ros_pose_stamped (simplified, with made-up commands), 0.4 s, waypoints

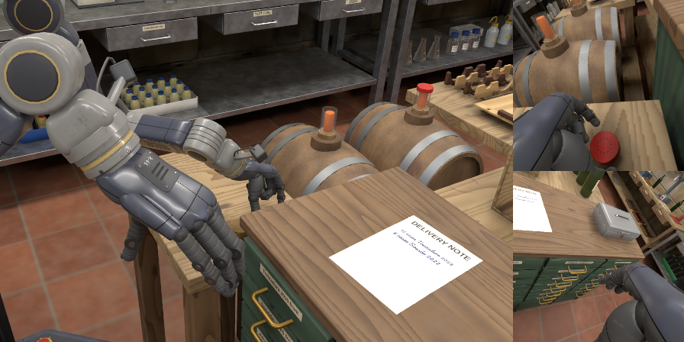R 538 -288 322, 0 0 -100, 100 0 0, 96, tips 15 -12 123, 21 106 124, 4 106 125, -13 107 122, -28 104 102. L 552 224 23, 32 -14 -94, -40 -92 0, 40, tips 15 -8 124, 15 -83 125, 6 -44 74, -10 -40 66, -21 -39 59. Base. Camera 696 -695 714, -16 83 -54, 98 21 3
right_pose: {position: {x: 0.5379, y: -0.2885, z: 0.3221}, orientation: {x: -0.707, y: -0.707, z: 0.000, w: 0.002}}
right_gripper: {position: 0.0960}
right_thumb: {thumb_x: 0.0150, thumb_y: -0.0120, thumb_z: 0.1231}
right_index: {index_x: 0.0211, index_y: 0.1056, index_z: 0.1242}
right_middle: {middle_x: 0.0040, middle_y: 0.1063, middle_z: 0.1253}
right_ring: {ring_x: -0.0125, ring_y: 0.1067, ring_z: 0.1216}
right_little: {little_x: -0.0281, little_y: 0.1044, little_z: 0.1022}
left_pose: {position: {x: 0.5516, y: 0.2236, z: 0.0232}, orientation: {x: 0.963, y: -0.201, z: 0.173, w: 0.038}}
left_gripper: {position: 0.0397}
left_thumb: {thumb_x: 0.0149, thumb_y: -0.0084, thumb_z: 0.1241}
left_index: {index_x: 0.0152, index_y: -0.0828, index_z: 0.1251}
left_middle: {middle_x: 0.0063, middle_y: -0.0435, middle_z: 0.0740}
left_ring: {ring_x: -0.0096, ring_y: -0.0404, ring_z: 0.0660}
left_little: {little_x: -0.0213, little_y: -0.0391, little_z: 0.0593}
base: {forward: 0.0000, left: 0.0000, turn_left: 0.000}

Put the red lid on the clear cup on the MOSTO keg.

right_pose: {position: {x: 0.5380, y: -0.2878, z: 0.3222}, orientation: {x: -0.707, y: -0.707, z: 0.000, w: 0.001}}
left_pose: {position: {x: 0.5518, y: 0.2242, z: 0.0137}, orientation: {x: 0.963, y: -0.201, z: 0.174, w: 0.037}}
left_gripper: {position: 0.0290}
left_thumb: {thumb_x: 0.0150, thumb_y: -0.0157, thumb_z: 0.1241}
left_index: {index_x: 0.0153, index_y: -0.0739, index_z: 0.1251}
left_middle: {middle_x: 0.0065, middle_y: -0.0436, middle_z: 0.0738}
left_ring: {ring_x: -0.0095, ring_y: -0.0405, ring_z: 0.0647}
left_little: {little_x: -0.0213, little_y: -0.0394, little_z: 0.0591}
base: {forward: 0.0002, left: 0.0000, turn_left: -0.001}
